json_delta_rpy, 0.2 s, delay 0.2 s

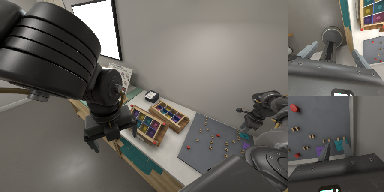R 213 -849 936, 0 1 -100, 53 -85 -1, 38. L 316 -20 1240, 0 0 -100, 0 -100 0, 110. Base. Camera 129 -36 1545, 73 -32 -60, -40 -91 0

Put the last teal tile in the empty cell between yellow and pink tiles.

{"right": {"position": {"x": -3.7, "y": -4.5, "z": -10.3}, "rotation": {"roll": 0.0, "pitch": 0.1, "yaw": 0.2}}}
